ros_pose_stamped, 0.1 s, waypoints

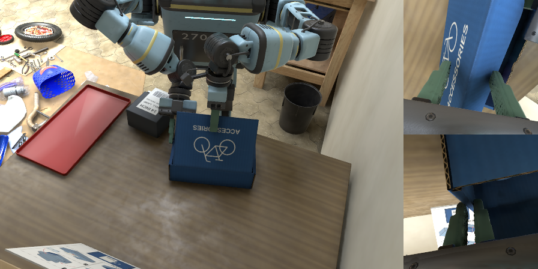R 560 -92 84, 79 -5 -61, 5 100 -1, 10. L 569 19 182, 22 -1 -98, -97 5 -22, 53. Base. Camera 1291 -36 906, -68 2 -73, -2 100 5
right_pose: {position: {x: 0.5600, y: -0.0921, z: 0.0839}, orientation: {x: 0.021, y: 0.896, z: -0.017, w: 0.444}}
right_gripper: {position: 0.0099}
left_pose: {position: {x: 0.5695, y: 0.0193, z: 0.1816}, orientation: {x: -0.685, y: 0.720, z: -0.081, w: 0.077}}
left_gripper: {position: 0.0533}
base: {forward: 0.0000, left: 0.0000, turn_left: 0.000}

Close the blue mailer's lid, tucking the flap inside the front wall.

right_pose: {position: {x: 0.5601, y: -0.0912, z: 0.0841}, orientation: {x: 0.028, y: 0.897, z: -0.010, w: 0.441}}
right_gripper: {position: 0.0065}
left_pose: {position: {x: 0.5754, y: 0.0192, z: 0.1757}, orientation: {x: -0.686, y: 0.719, z: -0.079, w: 0.076}}
left_gripper: {position: 0.0333}
base: {forward: 0.0000, left: -0.0002, turn_left: -0.001}
